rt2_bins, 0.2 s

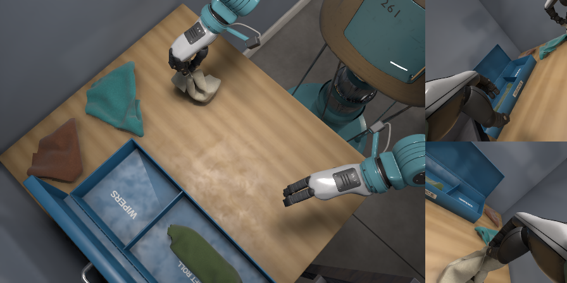R 465 -304 1018, 16 -6 -99, 93 -33 17, 0, tips 15 31 124, 18 45 123, 5 46 125. L 504 79 1047, 28 -16 -95, -82 47 -32, 48, tips 14 -16 124, 21 -79 126, 4 -79 125. Base. Camera 716 22 1773, -21 -20 -96, -70 72 1

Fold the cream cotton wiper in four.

0 135 147 148 124 118 149 255 128 128 128 128 128 128 128 128 128 125 124 125 124 122 121 124 128 129 128 128 127 128 128 127 128 128 128 128
